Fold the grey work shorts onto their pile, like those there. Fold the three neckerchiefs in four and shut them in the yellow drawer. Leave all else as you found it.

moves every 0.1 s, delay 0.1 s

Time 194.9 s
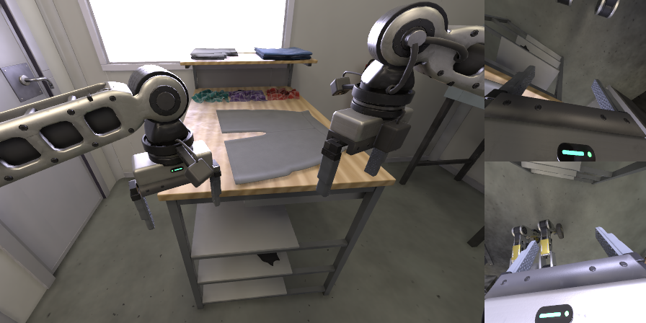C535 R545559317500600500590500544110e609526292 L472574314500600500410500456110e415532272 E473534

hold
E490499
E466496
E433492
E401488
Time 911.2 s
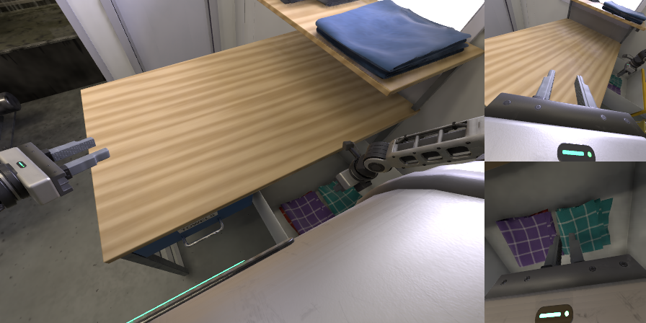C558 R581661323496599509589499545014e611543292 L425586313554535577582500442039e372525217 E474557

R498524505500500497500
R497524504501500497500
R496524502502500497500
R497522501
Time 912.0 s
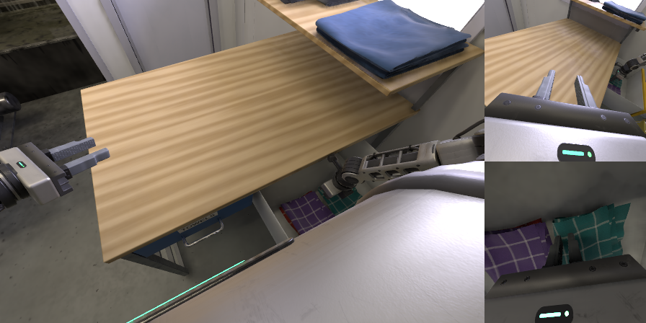C558 R580679326504599511589492545012e602561293 L425586313554535577582500442039e372525217 E474557

hold
hold
hold
R502500501501500499500
R503500502
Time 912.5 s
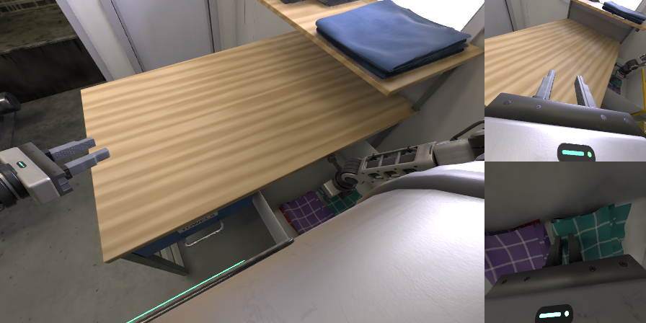C558 R580680326504599511589492545012e602562293 L425586313554535577582500442039e372525217 E474557

R504500502
R506501503
R507501503
R506501504
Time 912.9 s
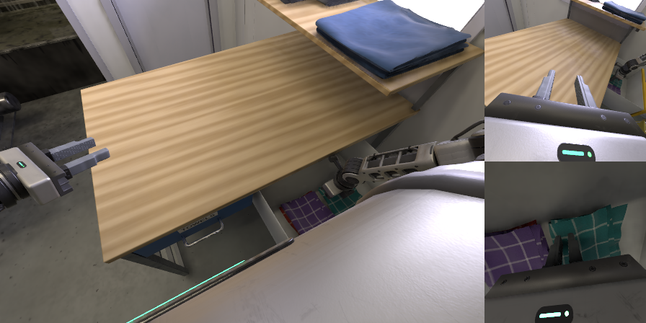C558 R582680327504599512589491545012e602562293 L425586313554535577582500442039e372525217 E474557

R507501504
R507501503
R505500502
R504500502
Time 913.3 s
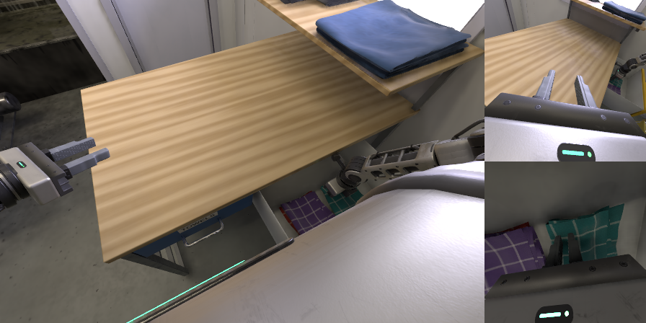C558 R584680328504599512589491545012e602562293 L425586313554535577582500442039e372525217 E474557

hold
hold
hold
hold
R500502500499500501500
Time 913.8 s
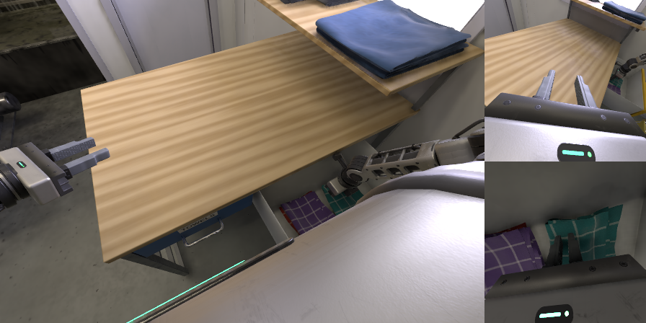C558 R585680329504599512589491545012e602562293 L425586313554535577582500442039e372525217 E474557

R501504500498500503500
R501504501498500503500
R501503501499500502500
R500502501
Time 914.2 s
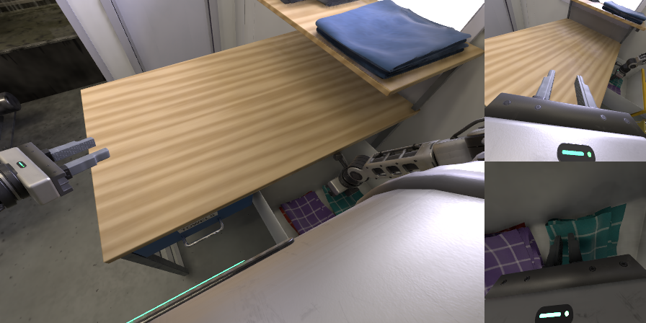C558 R586682329501599510589494545012e601563294 L425586313554535577582500442039e372525217 E474557

R500501500500500501500
hold
hold
hold
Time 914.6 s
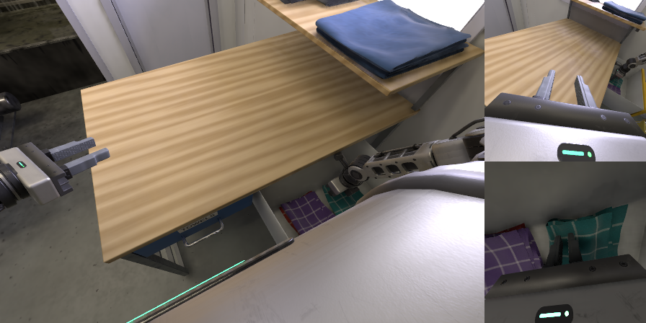C558 R586682329500600510589496545012e601563294 L425586313554535577582500442039e372525217 E474557

hold
R501501501500500500503
R502501501500500500510
R502500501
R503500502500500501510
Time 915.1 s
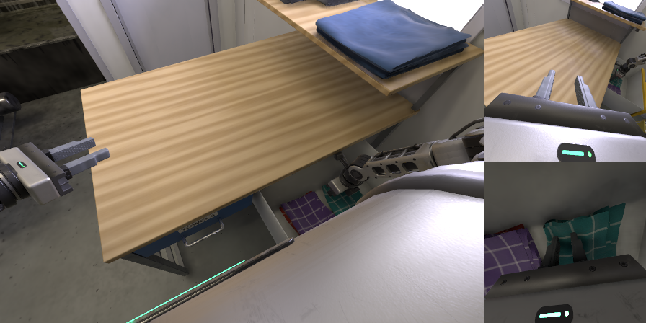C558 R586682329500600510589496545022e601563294 L425586313554535577582500442039e372525217 E474557

R505501503
R505501503499500500510
R504500502499500500500
R505500503500500501510
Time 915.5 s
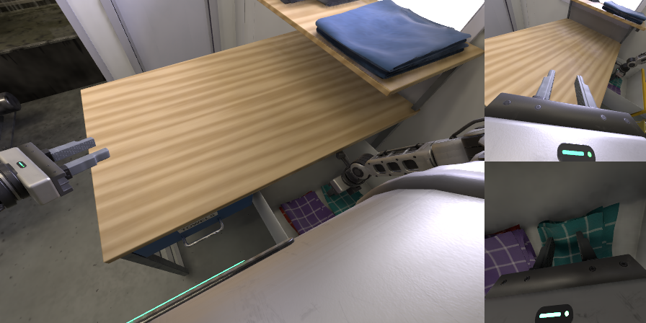C558 R588682330499600509589497545042e600563294 L425586313554535577582500442039e372525217 E474557

R506500503
R505500502500500500509
R505500502499500500500
R505500502499500500508
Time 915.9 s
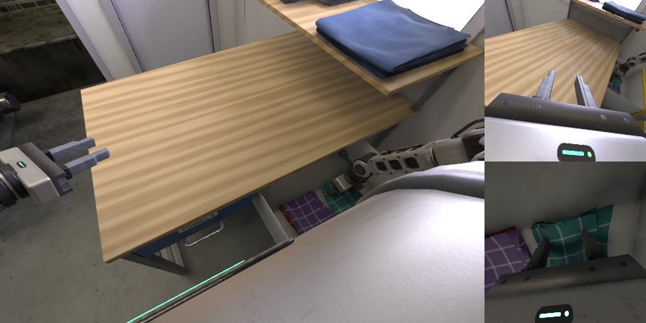C558 R590682331498600509589497545061e600563294 L425586313554535577582500442039e372525217 E474557

R505500502
R504500502500500501503
R503500502
R502500502
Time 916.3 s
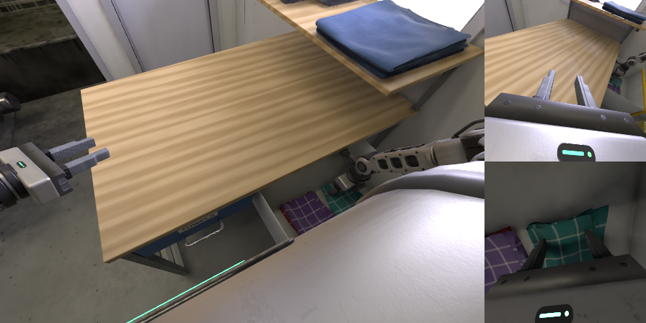C558 R592682332497600508589499545072e600564294 L425586313554535577582500442039e372525217 E474557

hold
hold
hold
R500492500e504490504
R500483499500500500497
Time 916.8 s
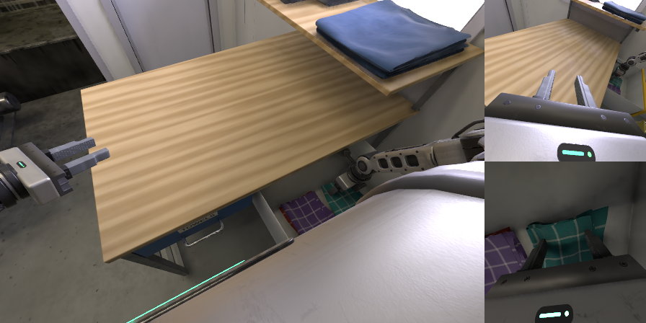C558 R593682332497600508589499545072e600564293 L425586313554535577582500442039e372525217 E474557

R500474497
R498468492500500501497
R497465489501500502500
R496465485
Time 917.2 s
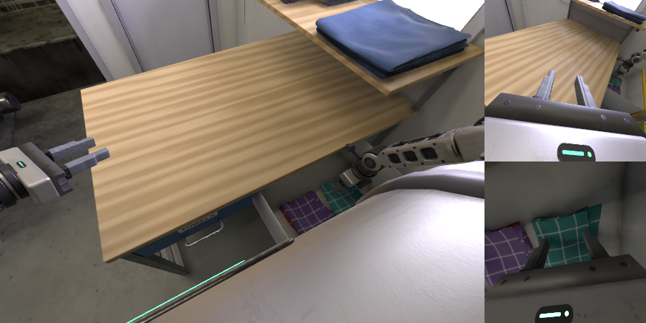C558 R592672331497600509589499545066e606553294 L425586313554535577582500442039e372525217 E474557

R494466485501498501500
R492467485501497501496
R490468485501496501500
R488469484502496501497
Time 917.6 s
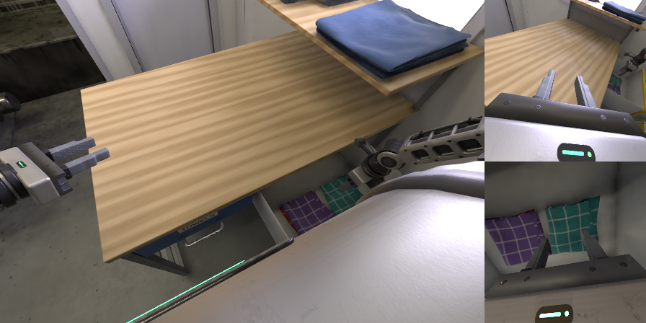C558 R590657325495599510588499547062e612538292 L425586314554535577582500442039e372525217 E474557

R487470483502496501500
R486471483502496501500
R488476486
R490483490501498500500
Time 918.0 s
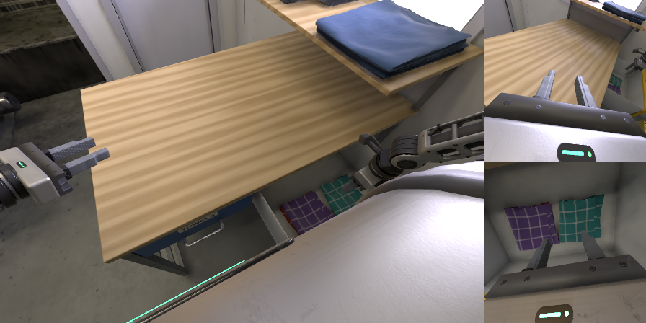C558 R584644318493599513585499552059e614525289 L425586314554535577582500442039e372525217 E474557

R495492495
R498498498
hold
hold
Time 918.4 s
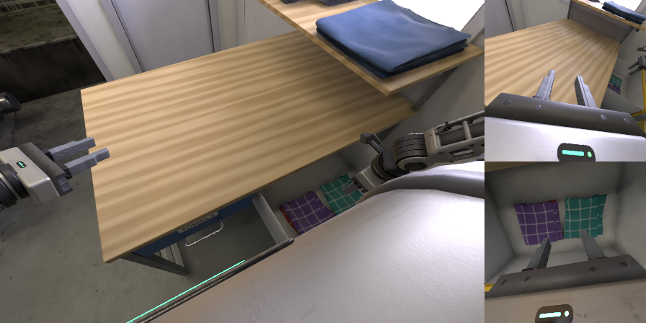C558 R582639315493599514584498554059e614521288 L425586313554535577582500442039e372525217 E474557

R500497496501497500500
R499493491502494500497
R498489485503491500500
R496486480504488499500
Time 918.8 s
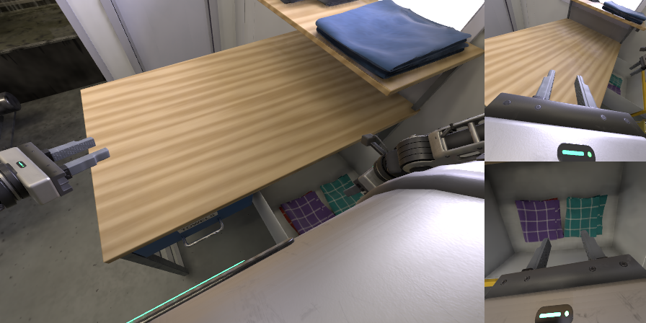C558 R581637313492598516581497559056e614520288 L425586313554535577582500442039e372525217 E474557

R497483476506485499497
R498483474507484499495
R499486474507483499500
R501489476506482499500
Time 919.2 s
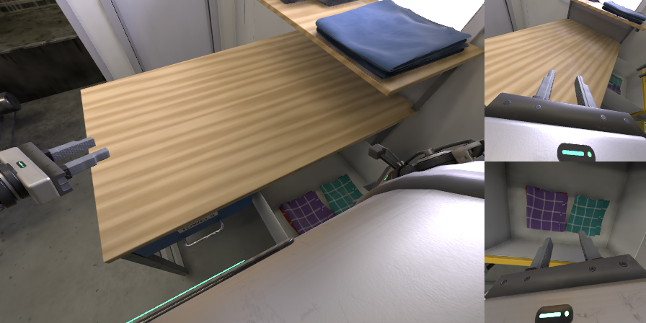C558 R580630302490597522566490574051e615512283 L425586314554535577582500442039e372525217 E474557

R505494478507482498500
R507498479508483498497
R508500480508483497500e505501482
R509500480508483496500
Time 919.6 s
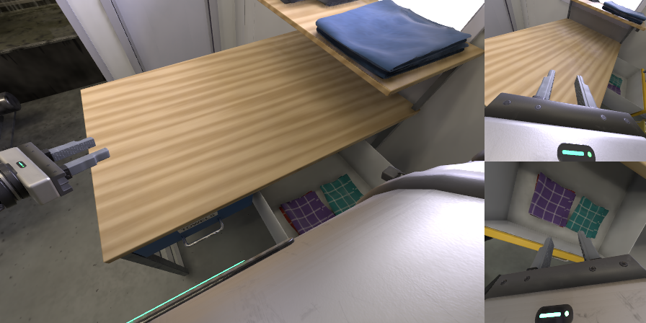C558 R582628293486595529545480587048e617509276 L425586313554535577582500442039e372525217 E474557

R510501480509483496500e503502489
R509502480508483497500e501504498
R508502480508483497500e500506507
R509502480509484497497e499510514
